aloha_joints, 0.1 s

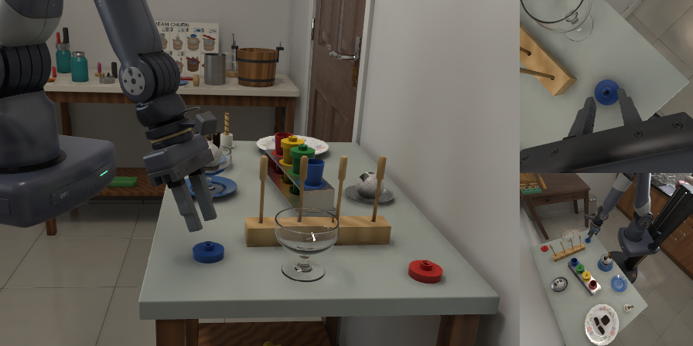R joints 7 34 123 3 1 -3, 428 -48 63, 38 -5 -92, -13 -99 0, 36. Torso joints 514. Camera 702 -731 395, -25 91 -33, 96 27 4
[0.131, 0.587, 2.138, 0.047, 0.021, -0.045, 0.32, 0.514]

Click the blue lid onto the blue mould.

[0.133, 0.587, 2.139, 0.076, 0.020, -0.078, 0.32, 0.514]
